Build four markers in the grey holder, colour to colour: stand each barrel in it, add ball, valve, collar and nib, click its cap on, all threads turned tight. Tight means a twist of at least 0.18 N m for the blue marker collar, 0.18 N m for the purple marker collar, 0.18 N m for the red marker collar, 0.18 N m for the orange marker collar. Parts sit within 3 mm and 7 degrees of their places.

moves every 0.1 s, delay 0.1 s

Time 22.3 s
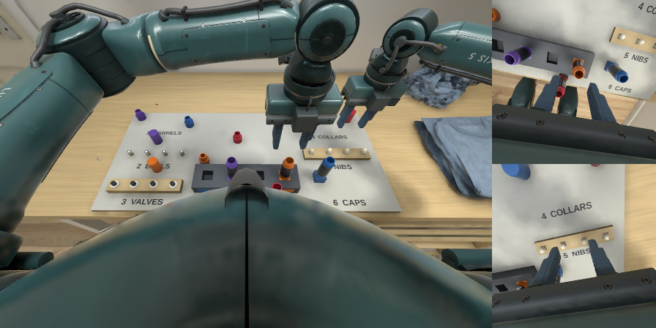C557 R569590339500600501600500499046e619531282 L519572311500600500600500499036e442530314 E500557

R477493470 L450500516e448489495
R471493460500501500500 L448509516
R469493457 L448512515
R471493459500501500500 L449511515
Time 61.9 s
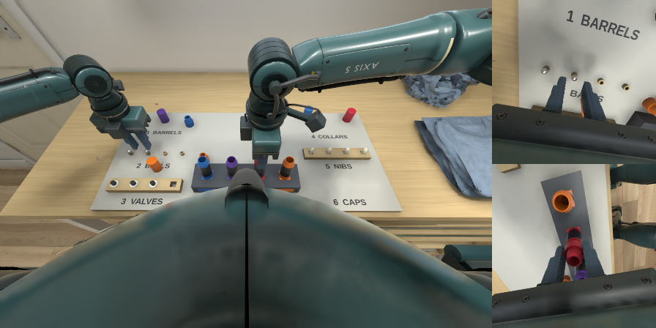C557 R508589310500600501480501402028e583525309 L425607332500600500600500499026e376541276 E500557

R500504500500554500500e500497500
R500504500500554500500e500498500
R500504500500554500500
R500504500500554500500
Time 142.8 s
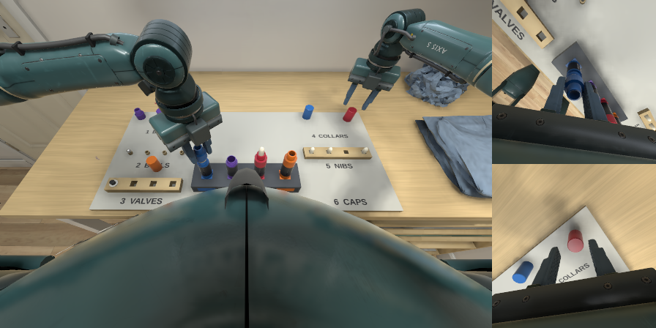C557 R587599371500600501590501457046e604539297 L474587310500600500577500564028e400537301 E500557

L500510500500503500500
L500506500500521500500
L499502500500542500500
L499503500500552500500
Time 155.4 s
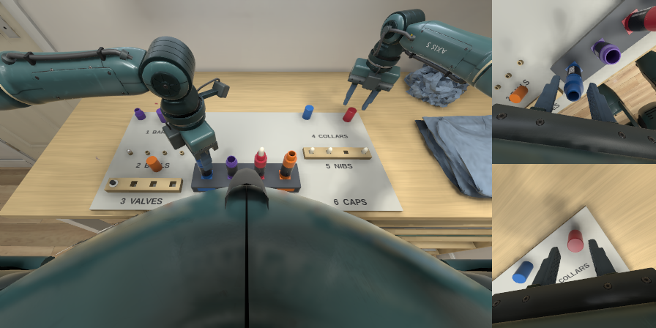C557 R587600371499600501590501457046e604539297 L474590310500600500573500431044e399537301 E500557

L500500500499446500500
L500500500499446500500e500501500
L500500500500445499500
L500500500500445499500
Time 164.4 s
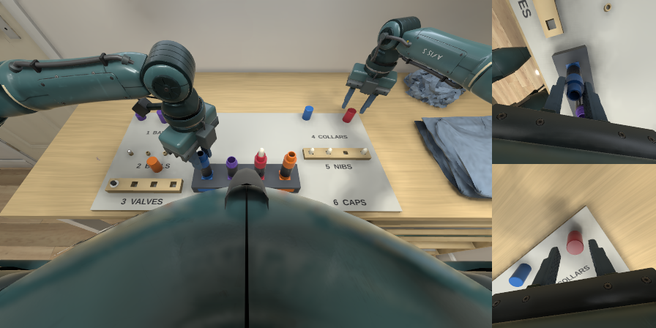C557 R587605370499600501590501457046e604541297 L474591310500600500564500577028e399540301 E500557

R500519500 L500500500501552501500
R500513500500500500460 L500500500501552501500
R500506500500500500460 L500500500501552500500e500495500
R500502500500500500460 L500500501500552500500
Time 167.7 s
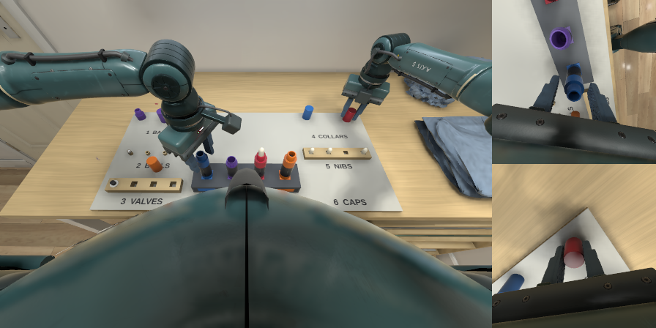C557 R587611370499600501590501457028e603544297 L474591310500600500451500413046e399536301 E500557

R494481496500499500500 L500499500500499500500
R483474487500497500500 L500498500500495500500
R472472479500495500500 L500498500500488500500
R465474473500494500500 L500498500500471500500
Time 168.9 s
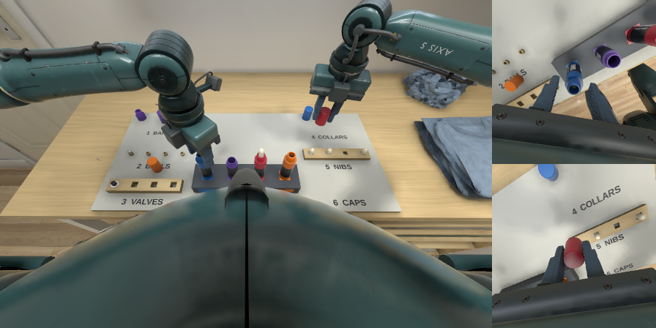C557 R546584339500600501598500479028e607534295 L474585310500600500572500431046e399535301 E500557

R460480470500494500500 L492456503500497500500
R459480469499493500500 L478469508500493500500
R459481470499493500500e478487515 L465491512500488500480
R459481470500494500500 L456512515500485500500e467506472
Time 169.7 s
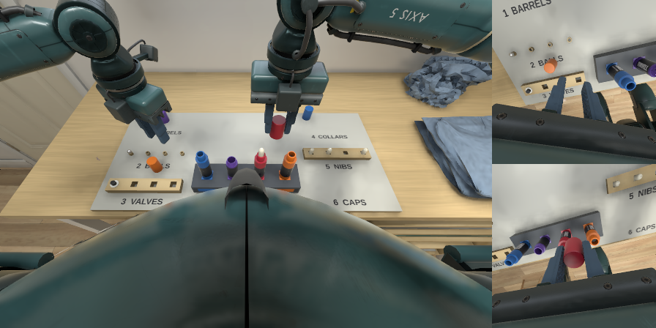C557 R512569313500600501600500497028e586524307 L446583320501600500592499460026e380534283 E500557

R486508490500498500500 L454529516500484501500e483509474
R495509496 L454528517500484501500e486506477
L454528517500484500500
R500501500 L455528516500484500500
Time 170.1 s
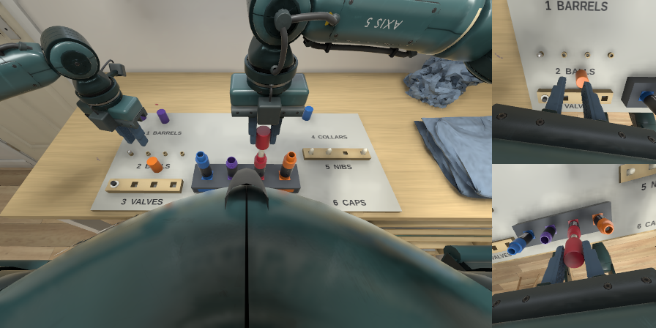C557 R508571310500600500600500499028e582525309 L426596327500600499599500483026e374537273 E500557

L460527515501486500500
L471523511501490500500
L483518506500494501500
L493510503
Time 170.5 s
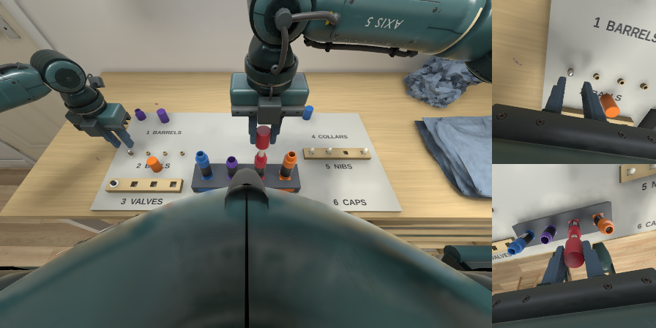C557 R508571310500600501600500499028e583525309 L413606332500600500600500499026e372540269 E500557

hold
L500500500
hold
R500501500 L500501500
R500506499 L501506500
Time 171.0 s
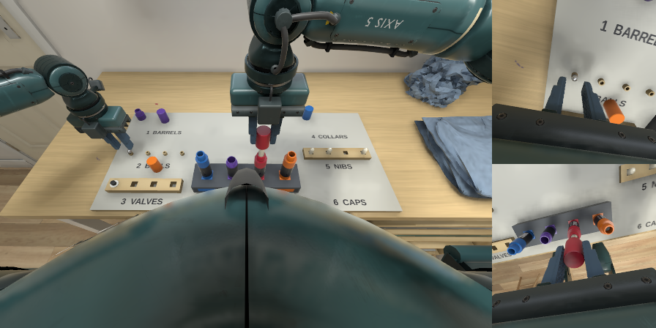C557 R508571310500600501600500499028e583525309 L412607332500600500600500499026e372540270 E500557

R500513499 L501512500
R500518500 L501514500
R500520500 L500513500500500500474
R500519500 L500507500
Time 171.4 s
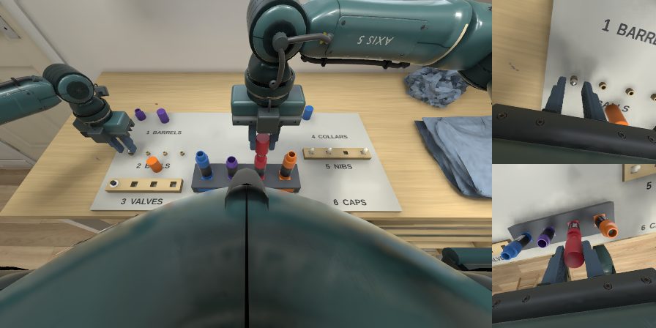C557 R508578310500600500600500499028e583528309 L413612332500600500600500499021e373542270 E500557

R500516500
R500513500 L500500500
R500511500
R500510500
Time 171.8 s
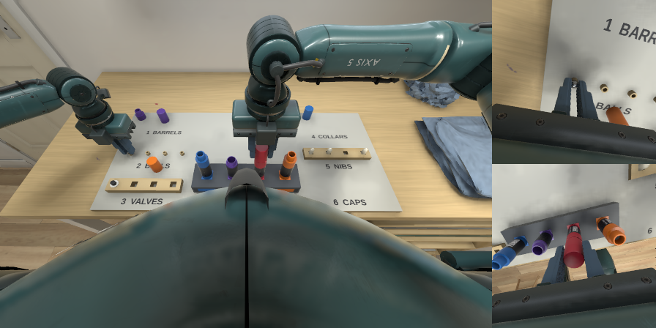C557 R508583310500600501600500499028e583531309 L413613332500600500600500499010e373542270 E500557

R501512500
R501512500
hold
R500502499
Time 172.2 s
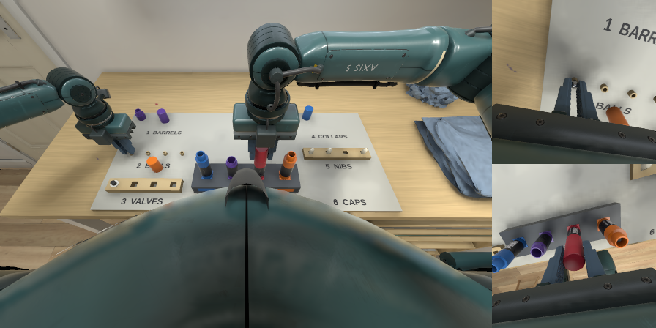C557 R508585310500600501600500499028e583532309 L413613333500600500600500499010e373542271 E500557

R500497499
R500492500
R500489500
hold
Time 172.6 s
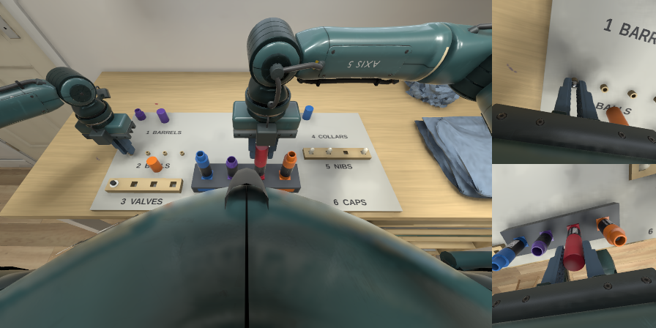C557 R508583310500600501600500499028e583531309 L413613332500600500600500499010e373542270 E500557

hold
hold
R500505499
R500510499500500500518 L501499500
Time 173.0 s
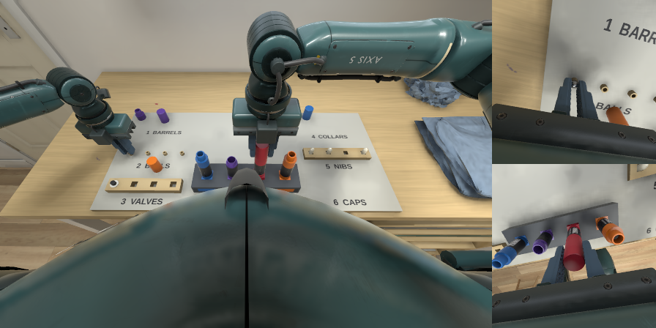C557 R508583310500600501600500499028e583531309 L413613332500600500600500499010e373542270 E500557

R500508499 L501490500
R500503500 L503479499
R500500500 L511467496
R500497500 L521461494e500488503
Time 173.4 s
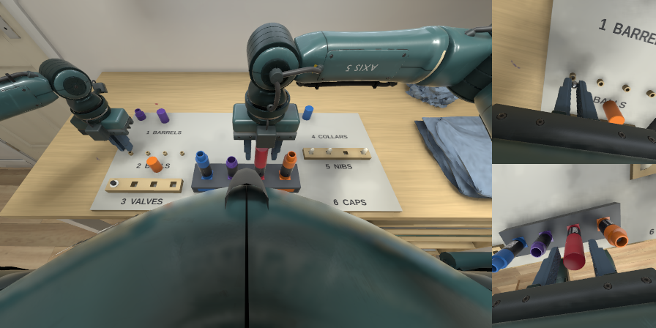C557 R508585310500600501600500499046e583532309 L415604332500600500600500499010e373540270 E500557

R500488500 L532462491e503488509
R501478501 L540468489
R501464501 L546475487
R504457503 L549480486500500499500
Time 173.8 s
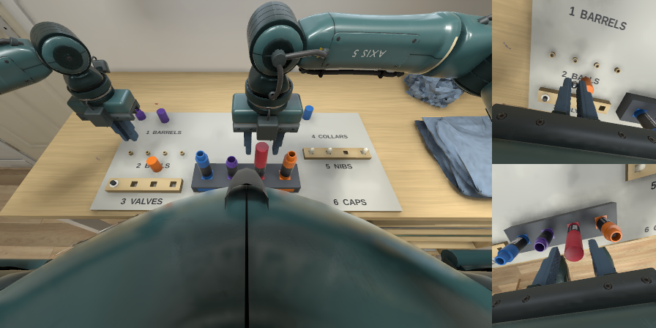C557 R508576310500600501600500499046e583527309 L431590327499600500600501499010e376536276 E500557

R515472509 L550484485
R527496515500500500480 L550487485
R534517520e532510487 L551487486e525493532
R536530521e532515485 L551487486
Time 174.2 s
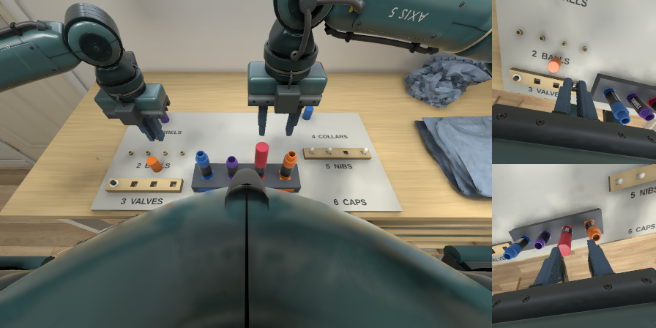C557 R518571316500600501600500499034e592526305 L452584321500600500600500499010e384535288 E500557

R537535521 L550489485
R536536520 L550490486
R536536520500500500500 L549491486
R536535521 L546493487
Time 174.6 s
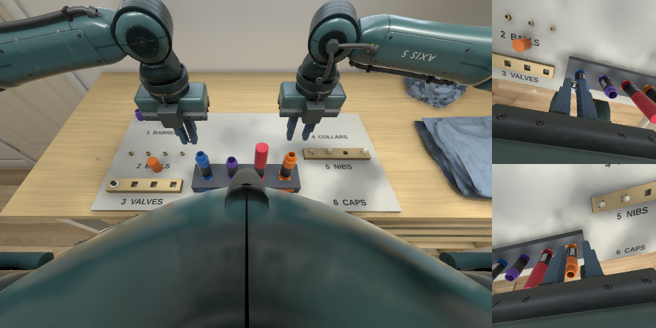C557 R534587325500600500600500499026e604534298 L474579314499600500600501499010e400532302 E500557

R535534520 L543498488
R532532518 L539503489499500499500
R522527513 L527510492
R512520507 L515514496
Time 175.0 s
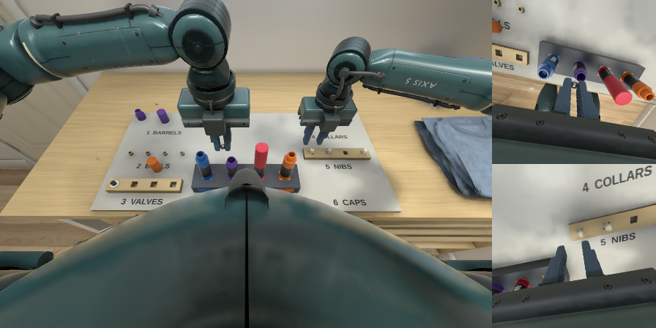C557 R547600332500600500600500499026e610540292 L490580310499600500600501499010e414533309 E500557

R505511503 L505511498
hold
L500500500
hold
R499501500 L500501500
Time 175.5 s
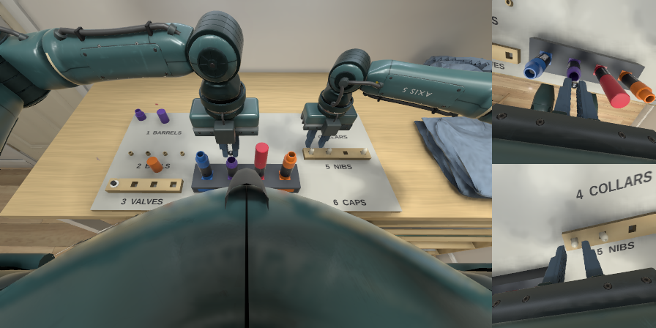C557 R548603333500600501600500499026e610541291 L491583309500600500600500499010e416534310 E500557

R500508499 L500506500
R500516498 L499511500
R501518498 L499513500e498504499
R500515499 L500512500e499502500
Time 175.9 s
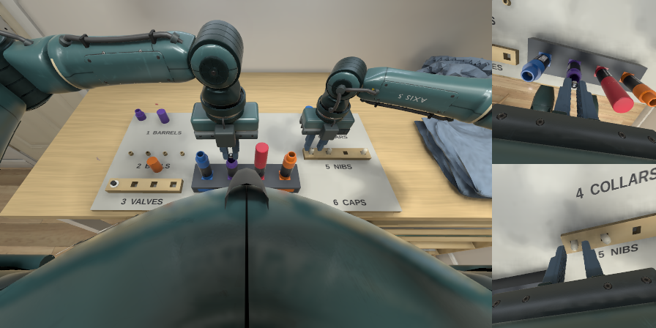C557 R548609333500600501600500499026e610544291 L491587309500600500600500499010e416537309 E500557

R500509500e500503500 L500507500
L500503500
hold
R500501499500500500474 L500501499500500500516
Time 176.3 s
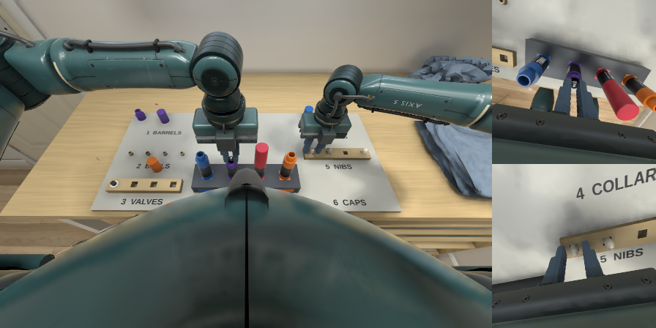C557 R548611333500600501600500499026e610544292 L491589309500600500600500499010e416536310 E500557

hold
hold
hold
hold
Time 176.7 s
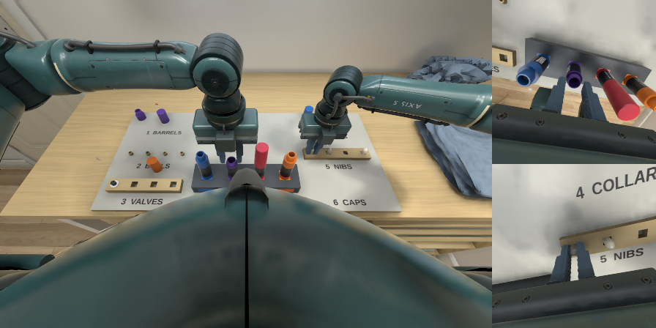C557 R548611333500600501600500499011e610544291 L491589309500600500600500499026e416536309 E500557

hold
hold
R500490500 L499489500
R499478500 L495479500
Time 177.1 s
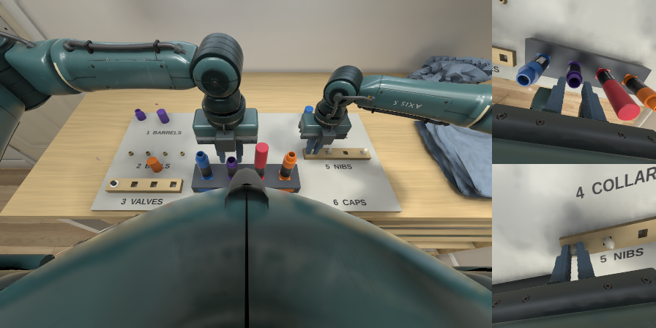C557 R548609333500600501600500499011e610543291 L491587309500600500600500499026e415535309 E500557

R497464499 L479476499
R495454499 L462480498
R488449497 L451490497
R481449494 L446501497
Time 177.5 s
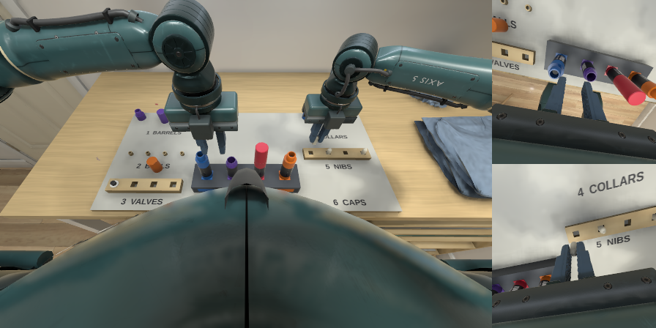C557 R546591332500600501600500499011e610536292 L477579309500600500600500499026e402532303 E500557

R470455491 L444506496
R461463489e475481520 L444506496
R454473487e467483523 L444505497501500501500
R449483485e463487523 L444505497
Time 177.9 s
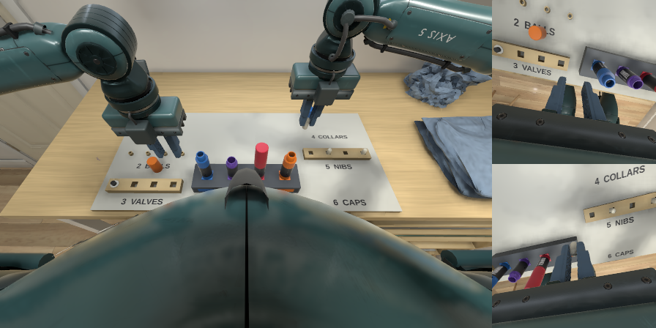C557 R530575327500600501600500499011e600528300 L453581307501600500600499499026e381534285 E500557

R446492484 L444505497
R445497484 L443505497
R445499484 L443506497
R446500484 L446508497
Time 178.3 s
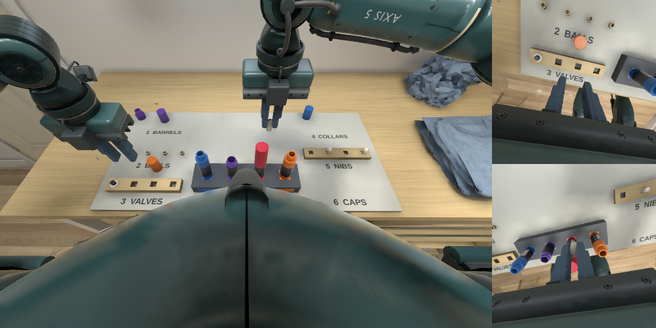C557 R506572320500600501600500499011e580525310 L429583306501600500600499499026e368534260 E500557

R448500485 L455517497
R450501485 L465528498
R452502486 L478536499
R456503487 L489537499500500501500
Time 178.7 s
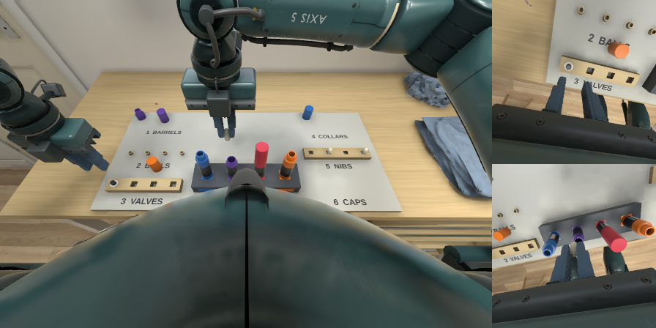C557 R485572314500600501600500499011e559524313 L413594305501600500600499499026e365534247 E500557

R467504490 L496532500
R478506494 L499524500
R489505497 L501513500
hold
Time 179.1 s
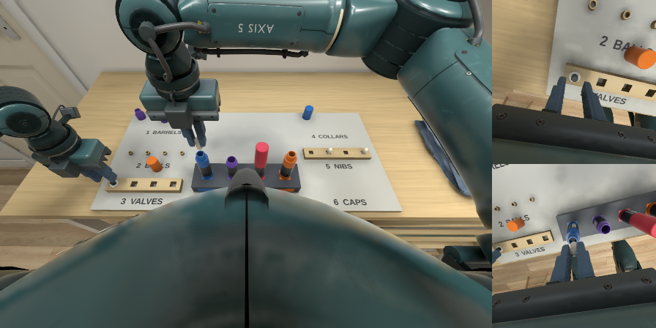C557 R474574311500600501600500499011e549525313 L412605305500600500600500499026e365536247 E500557

hold
hold
hold
R501505500 L500505501
R501511500 L500511501
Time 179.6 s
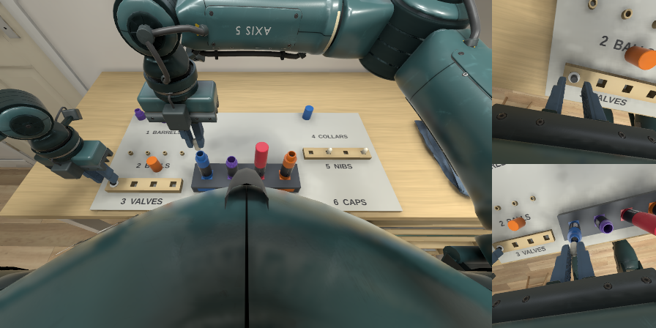C557 R474575311500600501600500499011e549525313 L412605305500600500600500499026e365536248 E500557

R501514500 L500513501
R500513500 L500511500500500500474
R500512500 L500506500
R500511500
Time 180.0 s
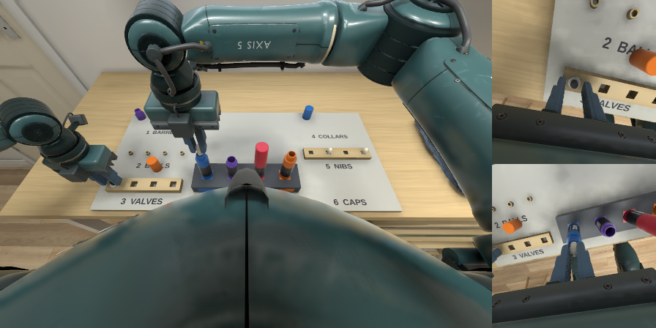C557 R474580311500600501600500499011e549528313 L412610305500600500600500499018e366537249 E500557

R501512500
R501513500
R500511500
hold
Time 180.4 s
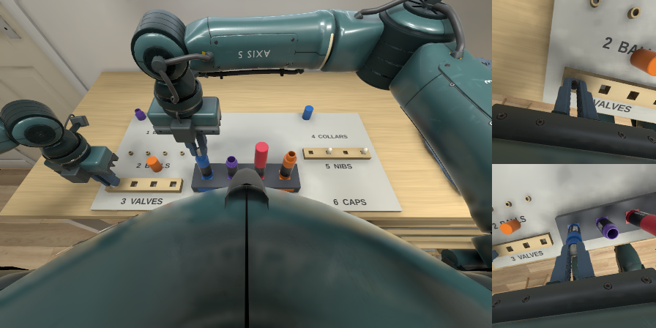C557 R474582311499600501600501499011e549529314 L412610305500600501600500499011e365537249 E500557

R501505500
R501500500
R500496501
R500493500
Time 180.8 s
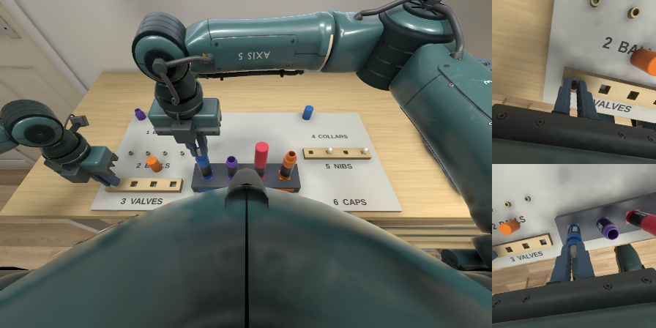C557 R474582311500600501600500499011e549529313 L412610305500600500600500499011e366537248 E500557

R500493500
hold
hold
hold
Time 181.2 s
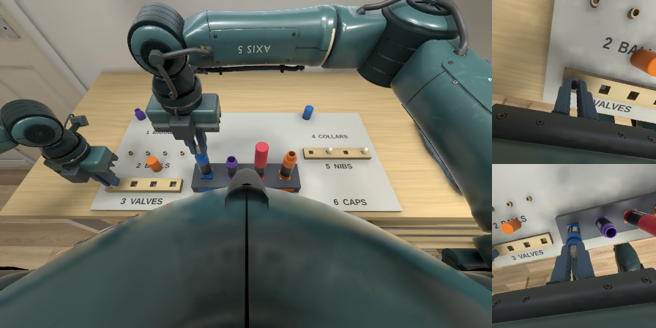C557 R474580311500600501600500499011e549528313 L412610305500600500600500499011e366537248 E500557

R500505500
R500509500500500500515
R500507500
hold
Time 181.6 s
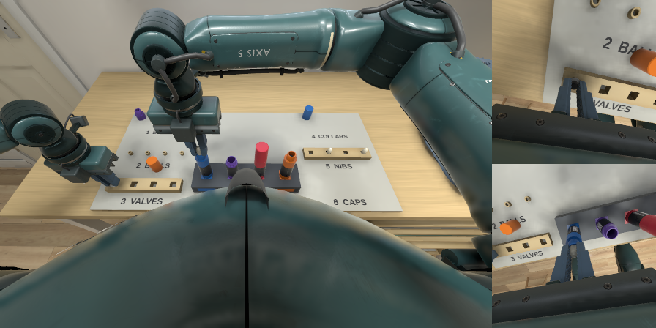C557 R474582311500600501600500499017e549529313 L412610305500600500600500499011e366537248 E500557

hold
hold
R500500500
R500498500500500500520 L500499500
R500489500 L500491500
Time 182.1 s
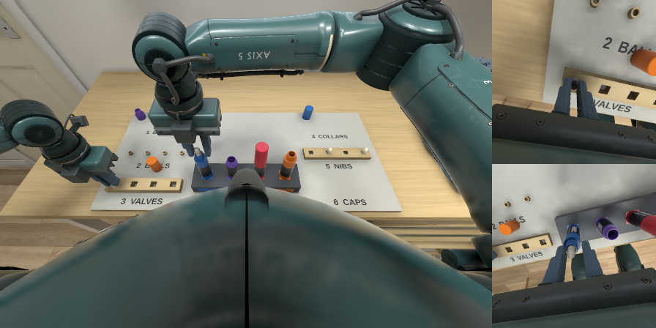C557 R474582311500600501600500499026e549529313 L412610305500600500600500499011e366537248 E500557

R501479501 L501480500
R505467505 L503469500
R512462510 L506462500
R524474519500501500500 L515457501
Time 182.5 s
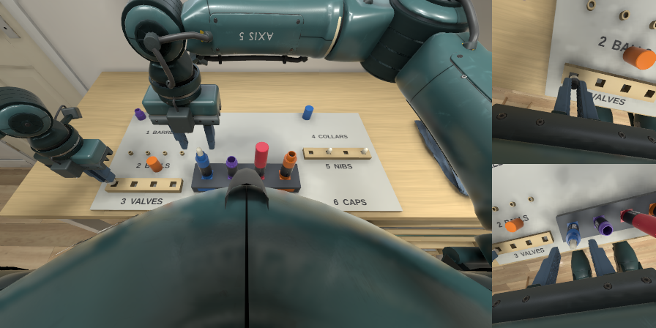C557 R476572312500600501600500499046e552523313 L413600305500600501600500499011e365535247 E500557

R534492527500503500500 L525456502e503495521
R539507531499503500500 L535461503e506494533
R539514532499502500500 L543468503e510494543
R539517532500502500500 L548476502e517496548
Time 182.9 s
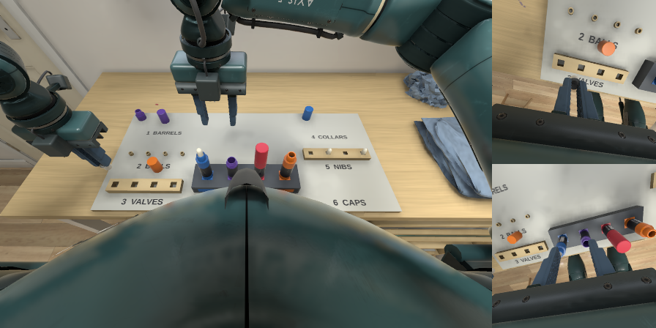C557 R490570323499600500600501496046e566525313 L425583306500600501600500499011e368533260 E500557

R539516532501503499500 L551480503e521495551
R539516531500503499500 L552484503e526495552
R539516531500503500500 L553487503499500499500e532492551
R539517532 L554489503
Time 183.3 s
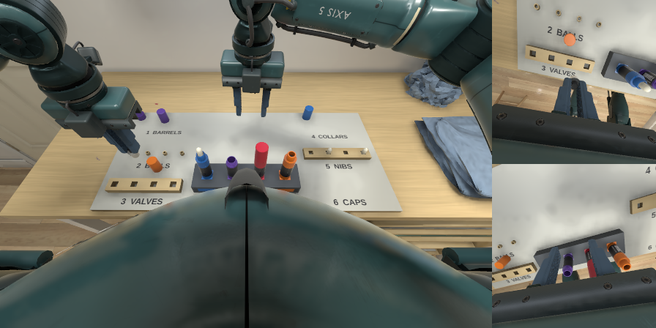C557 R507576337500600500600500492046e579529310 L447574307499600500600501499011e380530283 E500557

R539517532500502500500 L554489504
R539516531500503500500 L552491503
R539516531501503500500 L551493503
R539516532501503500500 L549498503
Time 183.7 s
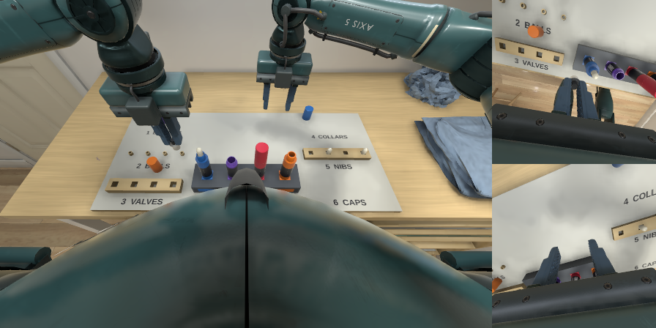C557 R524583350499600500599501488046e587532308 L470570308499600500600501499011e399527301 E500557

R539516531500502499500 L546504503
R539516531500502499500 L538514503
R538516531500503500500 L530522502500500499500e527507512
R535518529 L518524501
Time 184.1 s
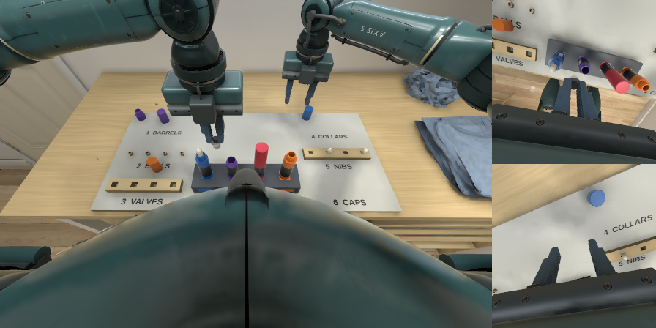C557 R541590364500600500599500485046e589536307 L488574309499600500600501499011e414528309 E500557

R530520524501502500500 L507521500
R519520516 L501512500
R509518508
R503510503 L500500500
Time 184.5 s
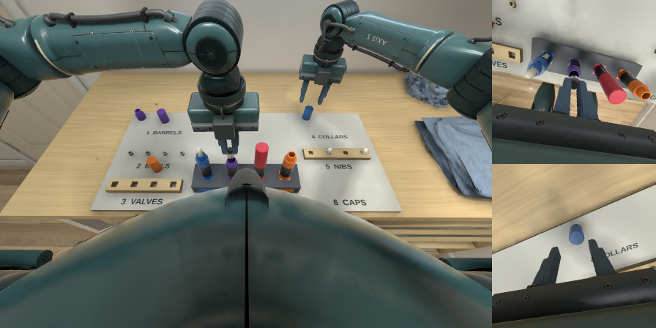C557 R552599373499600500598501482046e588539307 L491581310500600500600500499011e416531310 E500557

hold
R500500500
hold
R500501500 L500501500
R500506499 L500505500
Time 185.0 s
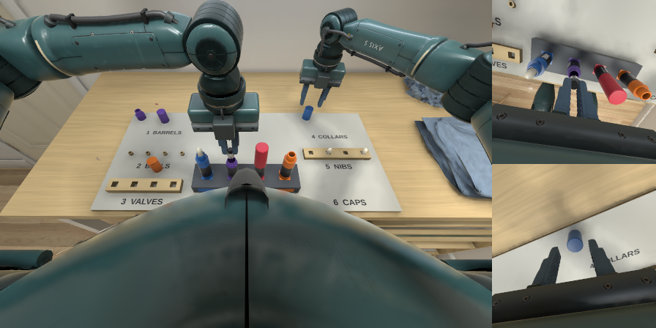C557 R552600373500600501598501482046e588540307 L491581310500600500600500499011e416531310 E500557

R500513499 L500510500
R500520499 L500512501
R500523499 L500512500
R500519499 L499512500
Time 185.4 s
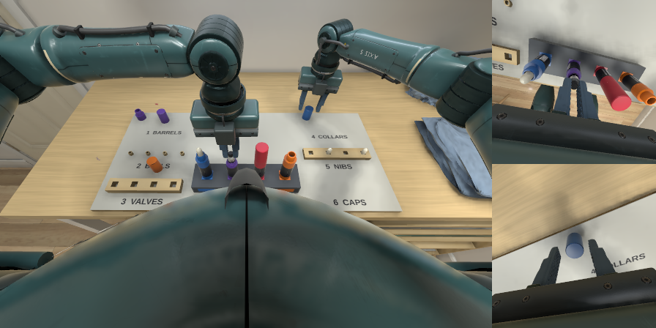C557 R553608373500600501598501482046e587543307 L491585310500600500600500499011e416534310 E500557

R500513500 L499511500
L500507500
R500502500
hold
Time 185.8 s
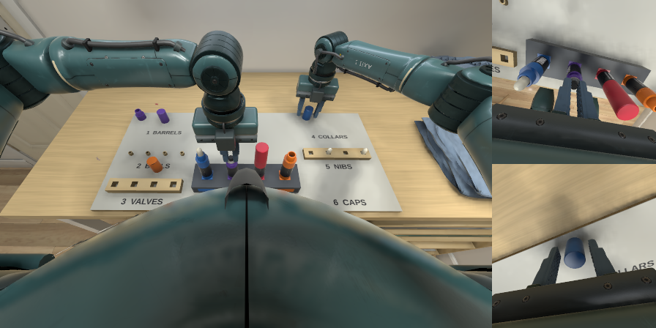C557 R552612373500600501598501482046e587545307 L491588310500600500600500499011e416535309 E500557

R501500500500500500460
R501500500500500500460
R500500500500500500460
R500500500500500500463
hold
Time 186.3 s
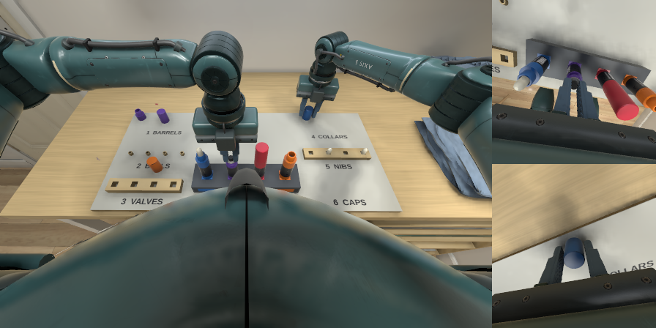C557 R553612373500600501598501482028e587545307 L491588310500600500600500499011e416535310 E500557

hold
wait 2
L500500500500500500515
hold
L500499500
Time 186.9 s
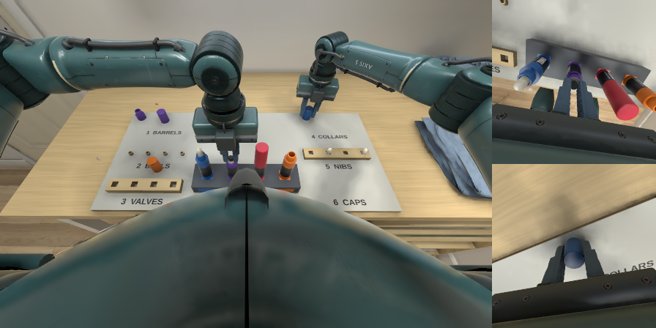C557 R553612373500600501598501482027e587545307 L491588310500600500600500499019e416535309 E500557

L500496500500500500522
L500488500
R499498500 L499479501
R498490499 L494468505500499500500
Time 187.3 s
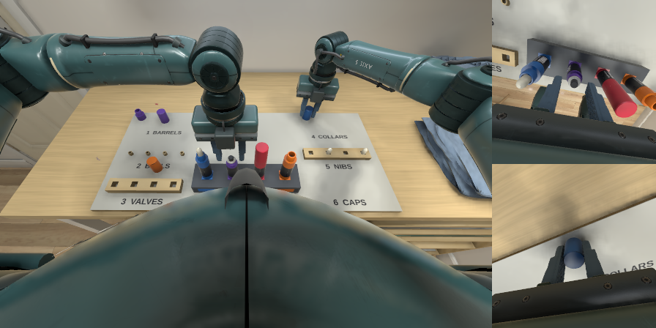C557 R553612373500600501598501482027e587545306 L491585310500600500600500499046e415533309 E500557

R494480496 L486463510500498500500
R483474487500499500500 L474475519500497500500
R471473477 L465493526500496500500
R464475472499498500500 L460507530500495500500e467502483
